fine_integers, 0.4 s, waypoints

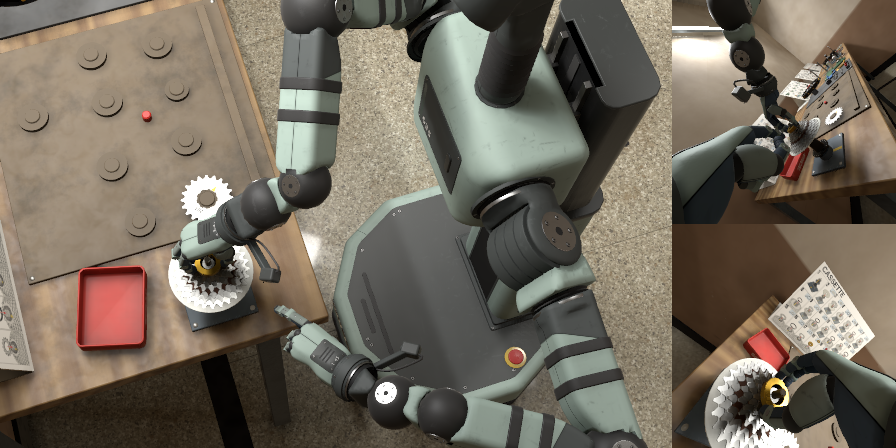R 500 52 994, -1 0 -100, 97 -23 -1, 34, tips 13 16 104, 20 63 105, 5 64 105, -8 34 52. L 406 208 998, 27 -39 -88, -50 72 -48, 0, tips 27 -65 79, 24 -93 102, 4 -34 54, -8 -32 49. Base. Camera 500 597 2453, -13 -35 -93, -95 31 1
50023,5232,99387,-24579,-19504,99,3432,1324,1619,10449,1980,6250,10535,506,6370,10520,-806,3353,5246,40639,20832,99761,-8669,27773,-7028,0,2723,-6531,7919,2426,-9281,10166,441,-3409,5381,-803,-3154,4914,0,0,0

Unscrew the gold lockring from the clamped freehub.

49973,5018,99212,-15141,-27408,88,1932,1330,2990,10158,1976,5513,10426,506,5749,10418,-806,3358,4927,40623,20737,99780,-8667,27776,-7018,0,2784,-6586,7960,2401,-9286,10164,438,-3411,5372,-807,-3160,4977,17,10,-1
